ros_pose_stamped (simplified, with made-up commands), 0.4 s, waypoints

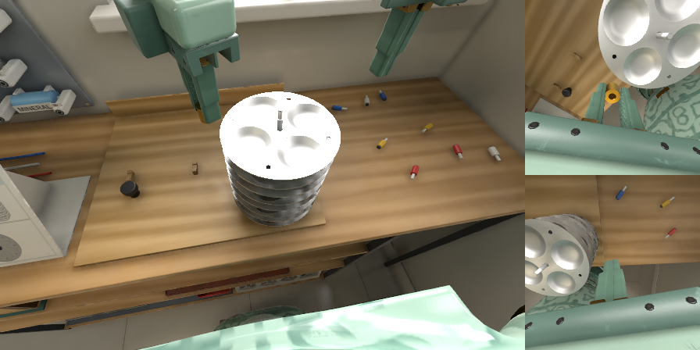R 425 -214 284, 0 1 -100, 18 -98 -1, 0. L 406 21 265, 0 1 -100, -89 -46 0, 20. Base. Camera 179 -12 439, 54 -9 -84, -17 -99 0
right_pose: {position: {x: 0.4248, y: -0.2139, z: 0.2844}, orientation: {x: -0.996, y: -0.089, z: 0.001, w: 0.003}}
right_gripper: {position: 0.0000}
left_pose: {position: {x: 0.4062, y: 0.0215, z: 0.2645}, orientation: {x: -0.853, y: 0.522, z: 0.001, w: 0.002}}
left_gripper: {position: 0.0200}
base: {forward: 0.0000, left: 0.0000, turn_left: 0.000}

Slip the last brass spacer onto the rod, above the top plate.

right_pose: {position: {x: 0.4247, y: -0.2141, z: 0.2842}, orientation: {x: -0.996, y: -0.089, z: 0.001, w: 0.003}}
right_gripper: {position: 0.0002}
left_pose: {position: {x: 0.4022, y: -0.0775, z: 0.2966}, orientation: {x: -0.767, y: 0.641, z: 0.001, w: 0.004}}
left_gripper: {position: 0.0101}
